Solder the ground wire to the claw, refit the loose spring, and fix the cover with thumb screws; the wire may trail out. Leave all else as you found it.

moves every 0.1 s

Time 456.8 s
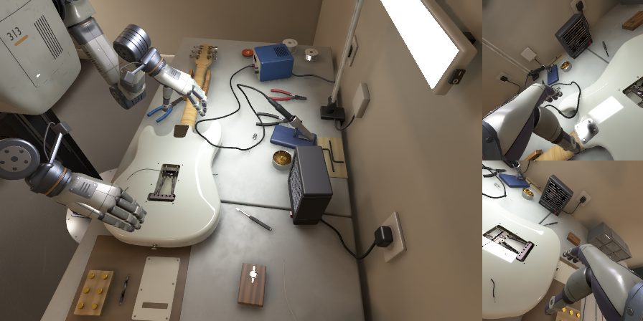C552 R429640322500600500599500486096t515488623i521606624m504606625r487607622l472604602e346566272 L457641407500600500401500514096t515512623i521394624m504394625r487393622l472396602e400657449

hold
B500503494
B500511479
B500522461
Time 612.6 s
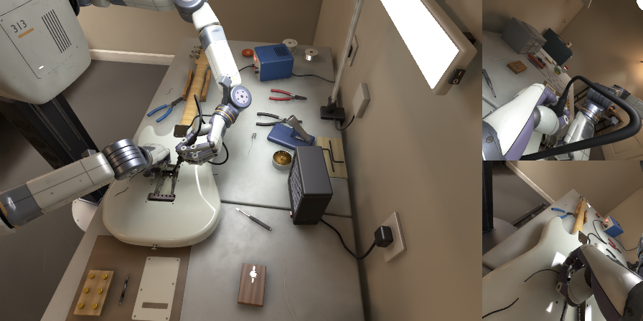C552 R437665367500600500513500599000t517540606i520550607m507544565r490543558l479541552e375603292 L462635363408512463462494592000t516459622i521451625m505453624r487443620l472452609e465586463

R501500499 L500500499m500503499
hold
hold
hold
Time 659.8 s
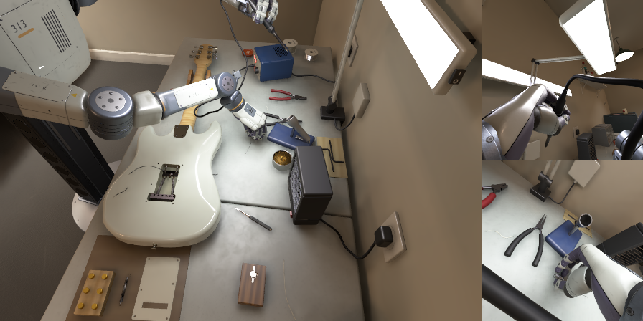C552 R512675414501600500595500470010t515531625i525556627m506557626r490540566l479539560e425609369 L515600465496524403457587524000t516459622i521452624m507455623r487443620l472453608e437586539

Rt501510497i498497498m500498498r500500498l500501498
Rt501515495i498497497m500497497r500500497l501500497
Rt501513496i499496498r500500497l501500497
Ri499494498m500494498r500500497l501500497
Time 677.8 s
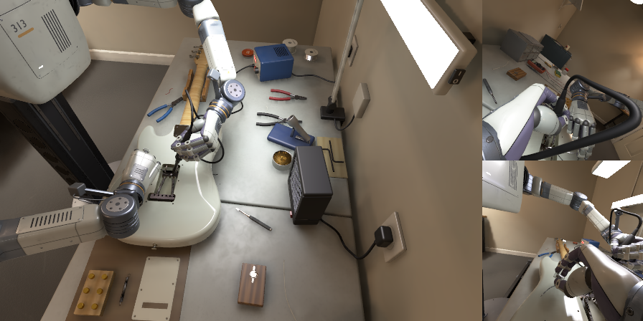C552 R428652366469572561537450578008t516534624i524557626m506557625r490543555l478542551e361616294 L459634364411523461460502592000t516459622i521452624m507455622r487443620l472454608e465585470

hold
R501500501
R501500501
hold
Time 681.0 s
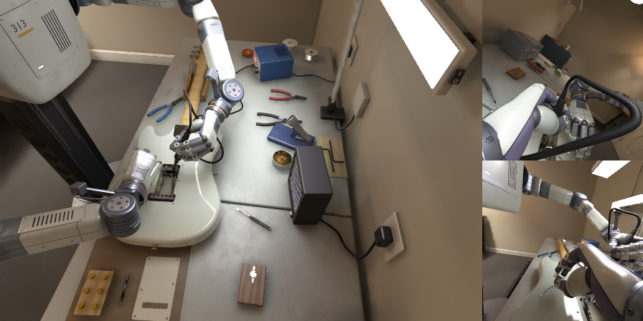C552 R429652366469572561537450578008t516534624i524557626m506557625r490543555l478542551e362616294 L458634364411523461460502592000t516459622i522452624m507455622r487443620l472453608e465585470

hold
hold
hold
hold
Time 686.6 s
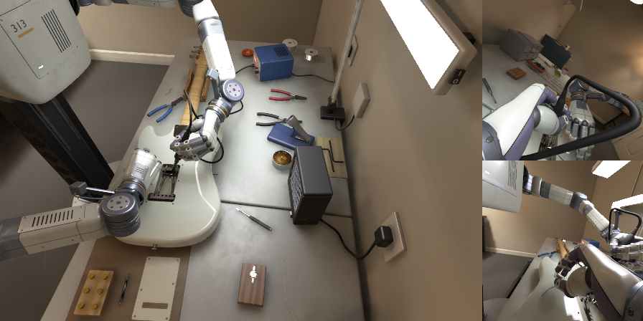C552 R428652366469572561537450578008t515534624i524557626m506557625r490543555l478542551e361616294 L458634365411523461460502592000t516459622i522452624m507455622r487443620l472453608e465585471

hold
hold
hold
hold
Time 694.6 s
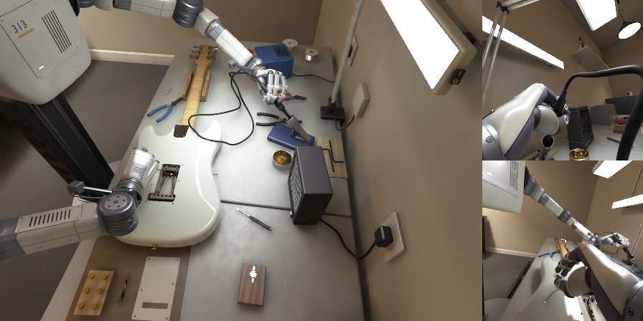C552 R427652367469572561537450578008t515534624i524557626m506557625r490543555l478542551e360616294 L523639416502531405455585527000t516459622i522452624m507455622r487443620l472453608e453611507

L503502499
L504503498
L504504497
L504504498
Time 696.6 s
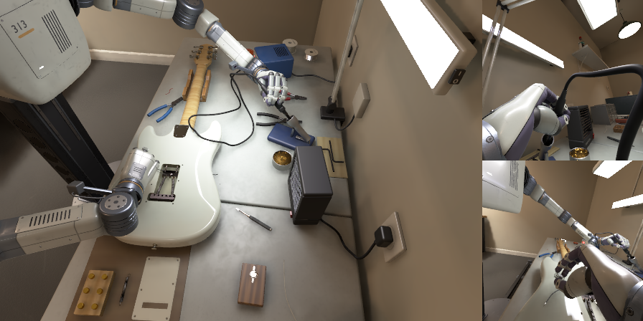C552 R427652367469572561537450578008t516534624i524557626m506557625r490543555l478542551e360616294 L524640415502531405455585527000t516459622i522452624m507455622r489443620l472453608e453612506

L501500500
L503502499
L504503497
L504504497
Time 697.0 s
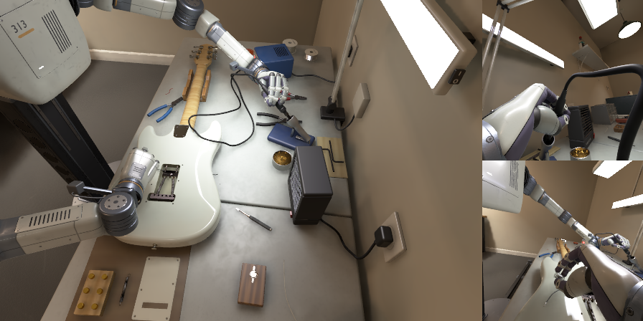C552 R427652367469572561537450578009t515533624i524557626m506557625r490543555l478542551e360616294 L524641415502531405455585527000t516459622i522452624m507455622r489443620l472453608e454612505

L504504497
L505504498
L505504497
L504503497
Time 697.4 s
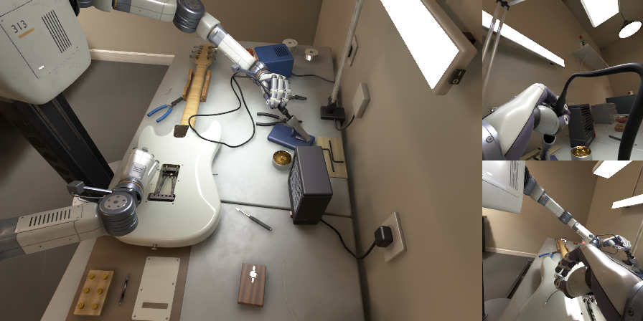C552 R427652367469573561537450578009t515533624i524557626m506557625r490543555l478542551e360616294 L526642414501531405455585527000t516459622i522452624m507455622r489443620l472453608e455613501

L504503497i496525486r500506497l502503498
L504504498t502464480
L505504497
L505504497i496526485
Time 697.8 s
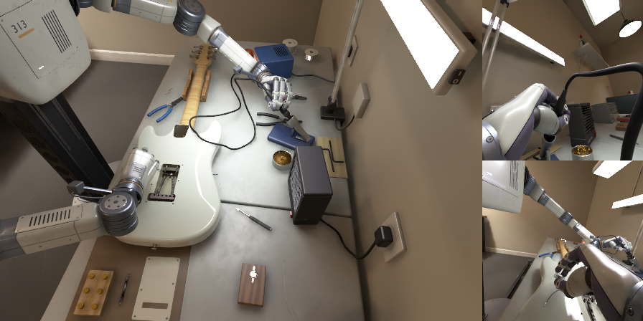C552 R427652367469573561537450578009t515533624i524557626m506557625r490543555l478542551e360616294 L528644413501531405455585527000t516459622i522451625m507455622r488444620l472453608e455614498

L505504497
L504503497
L504504498
L504504498
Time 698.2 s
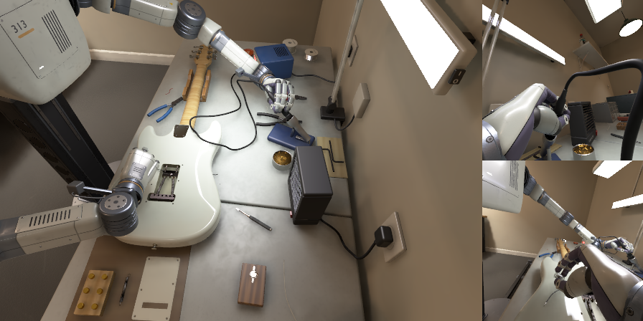C552 R427652367469572561537450578009t515533624i524557626m506557625r490543555l478542551e360616294 L529645412501531405455585527000t516459622i522451625m507455622r488444620l472453608e456615494

L504503498
hold
L500500500
hold
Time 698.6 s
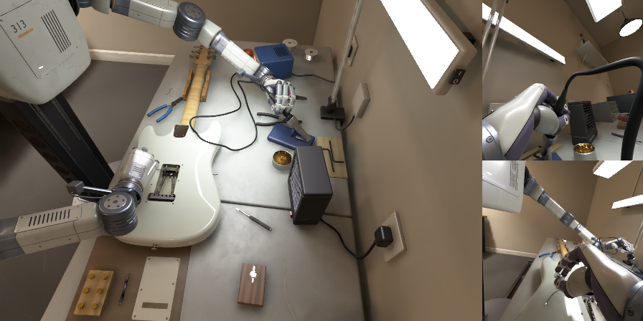C552 R427652367469573561537450578009t515533624i524557626m506557625r490543555l478542551e360616294 L530646412502531405455585527000t516459622i522451625m507455622r488444620l472454608e456616492

hold
hold
hold
Lr500505498l503503499
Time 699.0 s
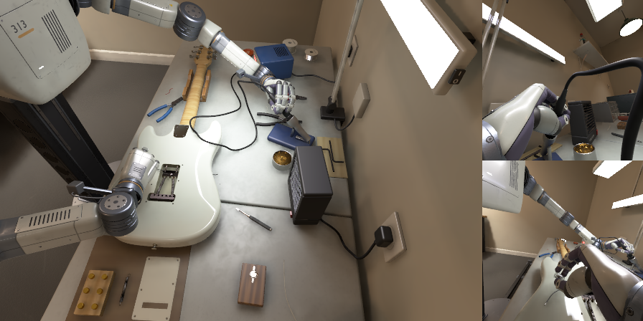C552 R427652367469572561537450578009t515533624i524557626m506557625r490543555l478542551e360616294 L530646412502531405455585527000t516459622i522451625m507455622r488444620l472454608e456615492

Lt501468484i497523488r500504498l503502499
Lt500486495i498510496m499503499r500502499l501501499
Lt500501500i500499500m500499500r500499500l500499500
Lt500502500i501498500m501497500r500497500l500498500
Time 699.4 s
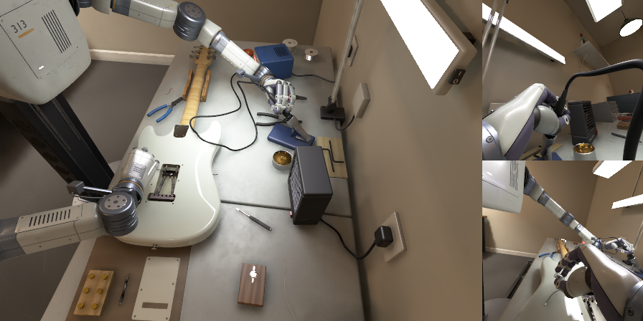C552 R427652367469572561537450578009t515533624i524557626m506557625r490543555l478542551e360616294 L530646412502531405455585527000t516460623i521449625m506455623r488443620l472453607e456615493

Lt500504500i501496500m501495500r500495500l499495501
Lt499516501i501484500m503482502r500486501l499479501
Lt498529501i501477501m501477503r500479501l500470501
Lt498527500i500480500m498479502r500486501l502480501
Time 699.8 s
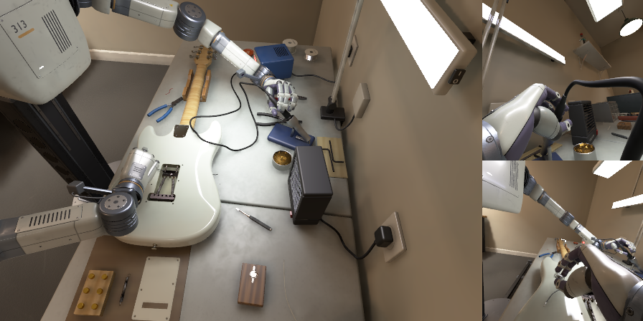C552 R427652367469572561537450578009t515533624i524557626m506557625r490543555l478542551e360616294 L530646412502531405455585527025t516476624i522435626m509438625r488428621l470433609e456615492

Lt499509500m498488500l500487500
Lt500497501i499495500m497492500l501495500
Lt500494501i499498500
Lm498497500
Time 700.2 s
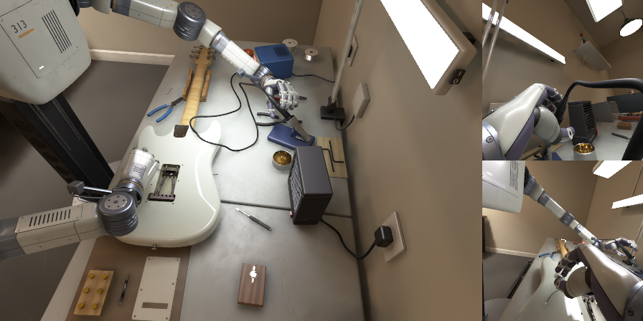C552 R427652367469572561537450578009t515533624i524557626m506557625r490543555l478542551e360616294 L530646412502531405455585527046t515485625i521423626m505424625r488422621l472421609e456615492

hold
hold
hold
hold
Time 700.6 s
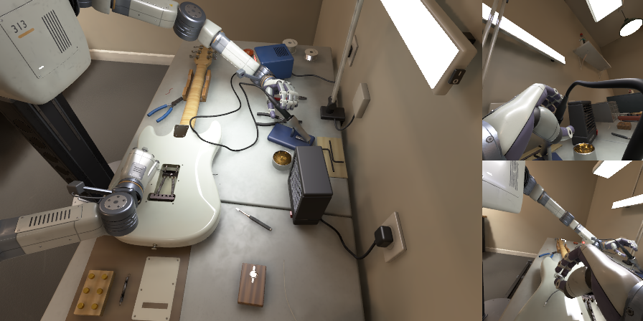C552 R427652367469572561537450578009t515533624i524557626m506557625r490543555l478542551e360616294 L530646412502531405455585527046t515484625i521423625m504423625r488422621l472421609e456615492

hold
hold
hold
L500497508
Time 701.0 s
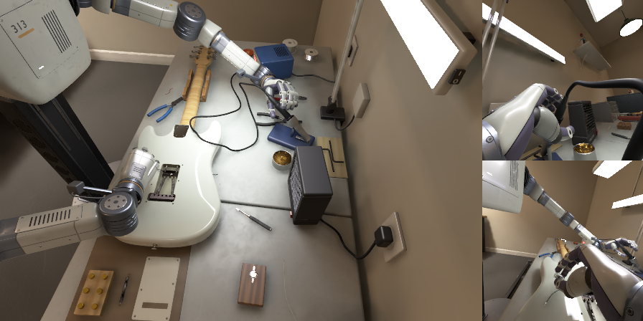C552 R427652367469572561537450578009t515533624i524557626m506557625r490543555l478542551e360616294 L530646412502531405455585527046t515484625i521423625m504423625r488422621l472421609e456615492

L500494517
L500491526
L499491529
L499490530
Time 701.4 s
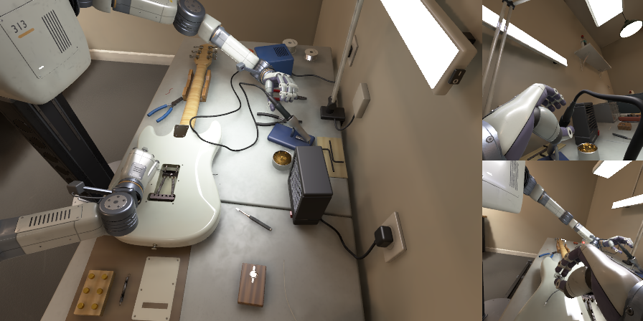C552 R427652367469572561537450578009t515533624i524557626m506557625r490543555l478542551e360616294 L530643420502531405455585527046t515484625i521423625m504423625r488422621l472421609e455613499

L499490530
L499491529
L499492527
Rt502511497i499494498m500494497 L499494519
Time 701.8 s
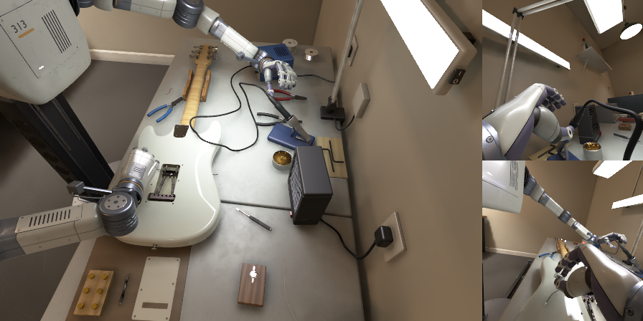C552 R427652367469572562537450578009t515533624i524557625m506557625r490543555l478542551e360616294 L530640430502531405455585527046t515484625i521423625m504423625r488422621l472421609e453611507

hold
hold
hold
hold
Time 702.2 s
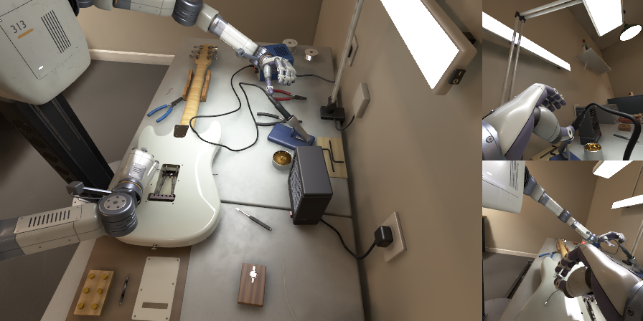C552 R427652367469572562537450578009t516533624i525557625m506557625r490543555l478542551e360616294 L529638432501531405455585527046t515484625i521423625m504422625r488422621l472421609e453610508

hold
hold
hold
hold
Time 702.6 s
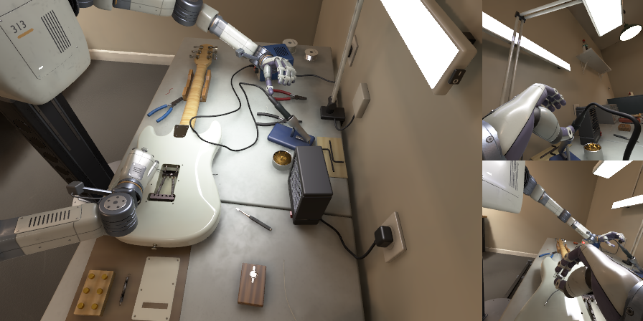C552 R427652367469572562537450578009t516533624i525557625m506557625r490543555l478542551e360616294 L529638432501531405456585527046t515484625i521423625m504422625r488422621l472421609e453610508

hold
hold
hold
hold
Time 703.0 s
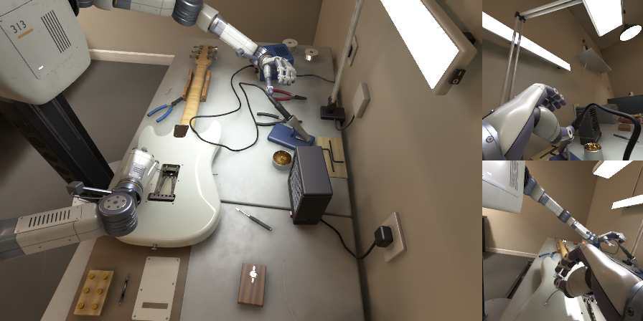C552 R427652367469572562537450578009t516533624i525557625m506557625r490543555l478542551e360616294 L529638432501531405456585527046t515484625i521423625m504422625r488422621l472421609e453610508

hold
hold
hold
hold
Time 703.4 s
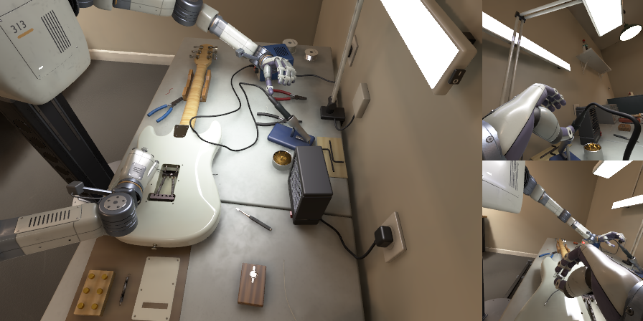C552 R427652367469572562537450578009t516533624i525557625m506557625r490543555l478542551e360616294 L529638432501531405455585527046t515484625i521423625m504422625r488422621l472421609e453610508

hold
hold
hold
hold
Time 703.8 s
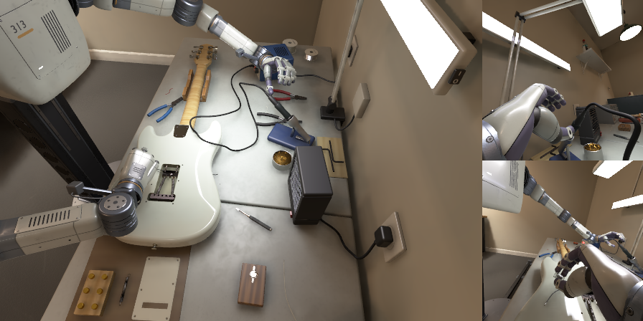C552 R427652367469572562537450578009t516533624i525557625m506557625r490543555l478542551e360616294 L529638432501531405456585527046t515484625i521423625m504422625r488422621l472421609e453610508

hold
hold
hold
hold
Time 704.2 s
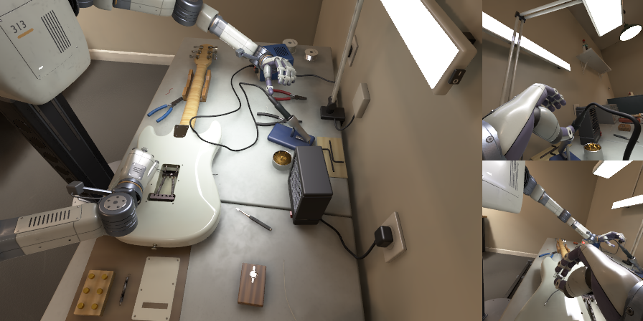C552 R427652367469572562537450578009t516533624i525557625m506557625r490543555l478542551e360616294 L529638432501531405455585527046t515484625i521423625m504422625r488422621l472421609e453610508

hold
hold
hold
hold
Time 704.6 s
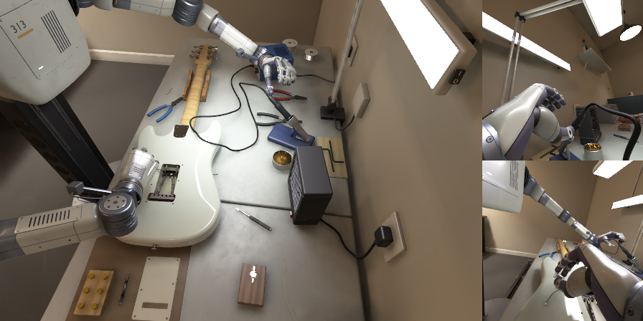C552 R427652367469572562537450578009t516533624i525557625m506557625r490543555l478542551e360616294 L529638432501531405455585527046t515484625i521423625m504422625r488422621l472421609e453610508

hold
hold
hold
hold
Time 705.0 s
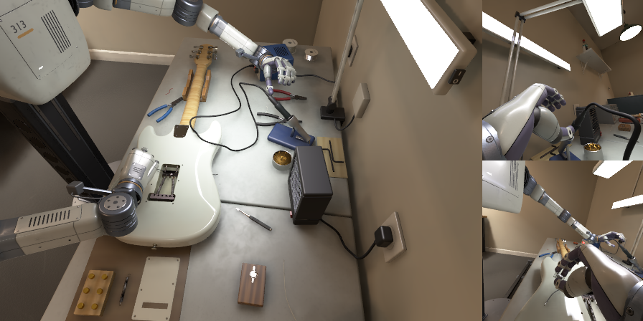C552 R427652367469572562537450578009t516533624i525557625m506557625r490543555l478542551e360616294 L529638432501531405455585527046t515484625i521423625m504422625r488422621l472421609e453610508

hold
hold
hold
hold
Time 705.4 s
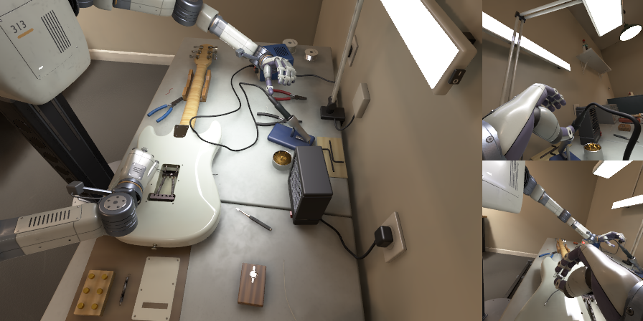C552 R427652367469572562537450578009t516533624i525557625m506557625r490543555l478542551e360616294 L529638432501531405455585527046t515484625i521423625m504422625r488422621l472421609e453610508

hold
hold
hold
hold
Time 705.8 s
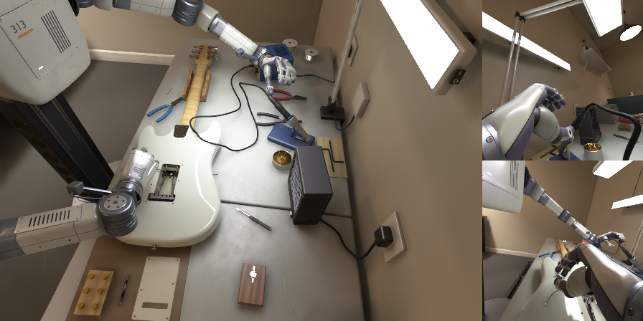C552 R427652367469572562537450578009t516533624i525557625m506557625r490543555l478542551e360616294 L529638432501531405455585527046t515484625i521423625m504422625r488422621l472421609e453610508

hold
hold
hold
hold
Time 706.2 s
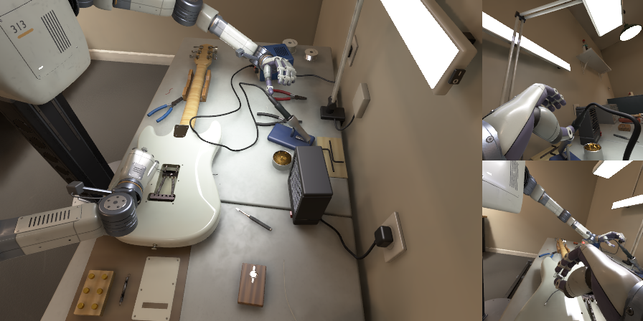C552 R427652367469572562537450578009t516533624i525557625m506557625r490543555l478542551e360616294 L529638432501531405455585527046t515484625i521423625m504422625r488422621l472421609e453610508

hold
hold
Rt501512497i498494498m500495498
hold
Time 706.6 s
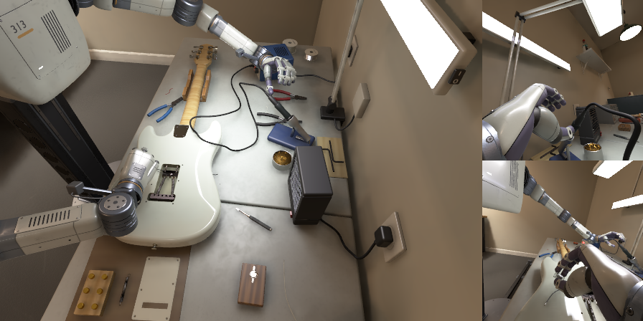C552 R427652367469572562537450578008t516533624i525557625m506557625r490543555l478542551e360616294 L529638432501531405455585527046t515484625i521423625m504422625r488422621l472421609e453610508

hold
hold
hold
hold
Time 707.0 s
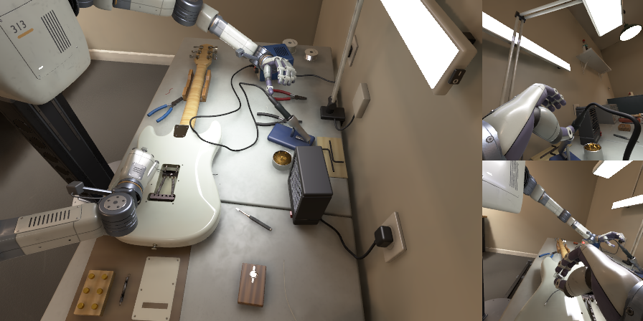C552 R427652367469572562537450578008t516534624i524557626m507557625r490543555l478542551e360616294 L529638432501531405455585527046t515484625i521423625m504422625r488422621l472421609e453610508

hold
hold
hold
hold
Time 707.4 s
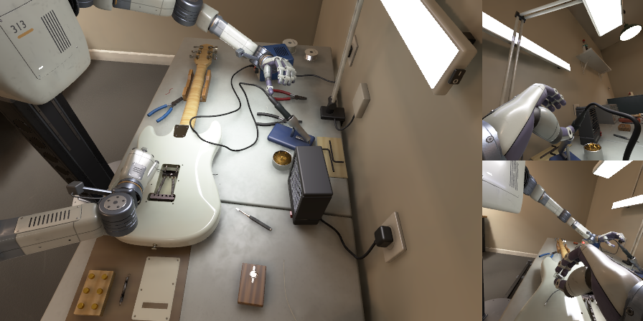C552 R427652367469572562537450578008t516534624i524557626m507557625r490543555l478542551e360616294 L529638432501531405455585527046t515484625i521423625m504422625r488422621l472421609e453610508

hold
hold
hold
hold
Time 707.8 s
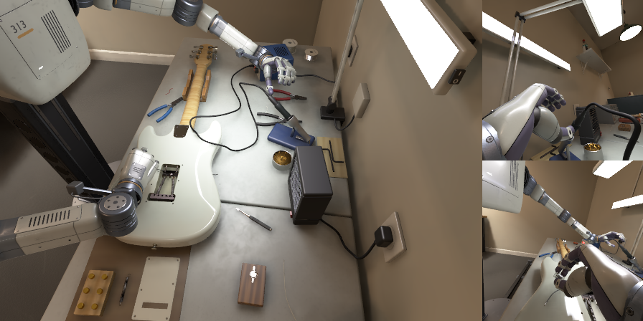C552 R427652367469572562537450578008t516534624i524557626m507557625r490543555l478542551e360616294 L529638432501531405455585527046t515484625i521423625m504422625r488422621l472421609e453610508

hold
hold
hold
hold
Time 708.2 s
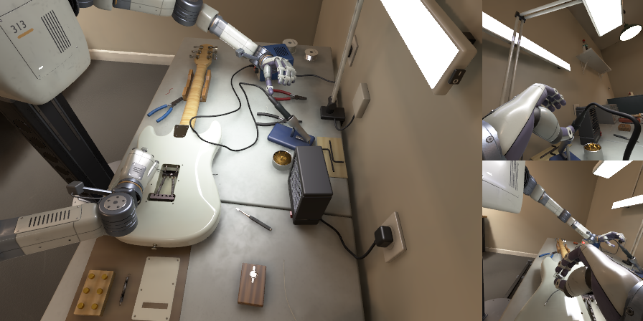C552 R427652367469572562537450578008t516534624i524557626m507557625r490543555l478542551e360616294 L529638432501531405455585527046t515484625i521423625m504422625r488422621l472421609e453610508

hold
hold
hold
hold
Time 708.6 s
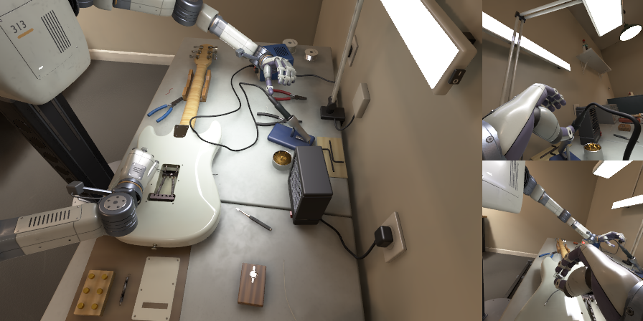C552 R427652367469572562537450578008t516534624i524557626m507557625r490543555l478542551e360616294 L529638432501531405455585527046t515484625i521423625m504422625r488422621l472421609e453610508

hold
hold
hold
hold
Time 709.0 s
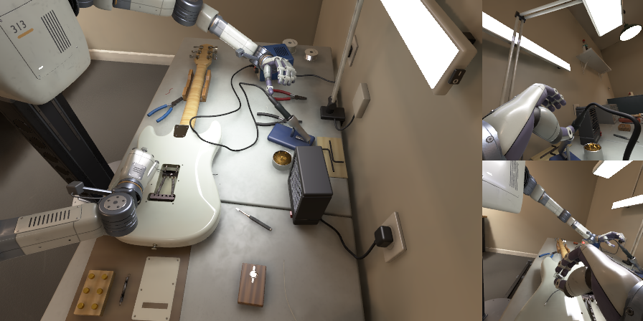C552 R427652367469572562537450578008t516534624i524557626m507557625r490543555l478542551e360616294 L529638432501531405455585527046t515484625i521423625m504422625r488422621l472421609e453610508

hold
hold
hold
hold
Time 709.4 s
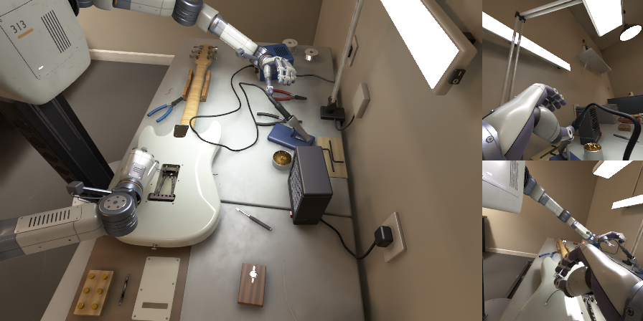C552 R427652367469572562537450578008t516534624i524557626m507557625r490543555l478542551e360616294 L529638432501531405455585527046t515484625i521423625m504422625r488422621l472421609e453610508

hold
hold
hold
hold
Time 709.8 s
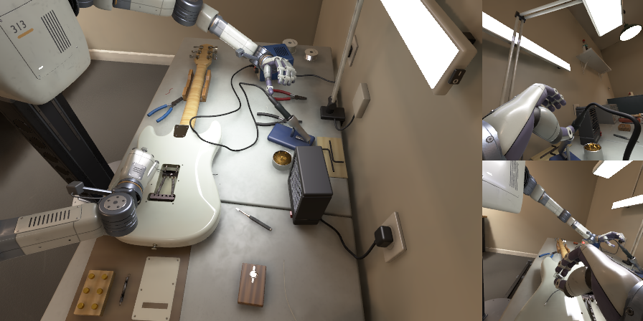C552 R427652367469572562537450578008t516534624i524557626m507557625r490543555l478542551e360616294 L529638432501531405455585527046t515484625i521423625m504422625r488422621l472421609e453610508

hold
hold
hold
hold
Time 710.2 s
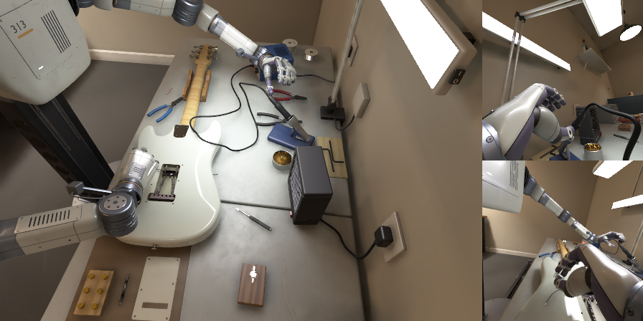C552 R427652367469572562537450578008t516534624i524557626m507557625r490543555l478542551e360616294 L529638432501531405455585527046t515484625i521423625m504422625r488422621l472421609e453610508

hold
hold
hold
hold
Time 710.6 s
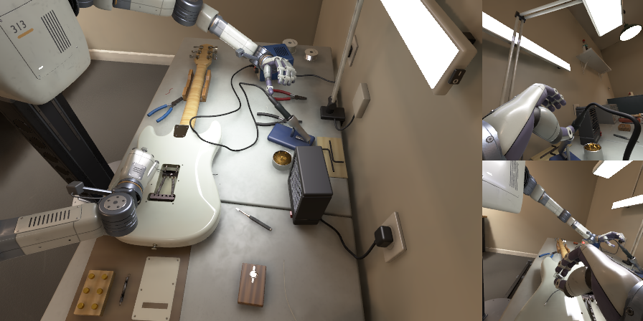C552 R427652367469572562537450578008t516534624i524557626m507557625r490543555l478542551e360616294 L529638432501531405455585527046t515484625i521423625m504422625r488422621l472421609e453610508

hold
Rt500512496
hold
hold
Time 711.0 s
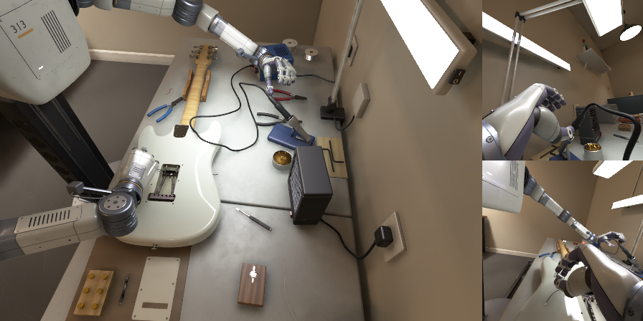C552 R427652367469572562537450578008t515534624i524557626m507557625r490543555l478542551e360616294 L529638432501531405455585527046t515484625i521423625m504422625r488422621l472421609e453610508

hold
hold
hold
hold
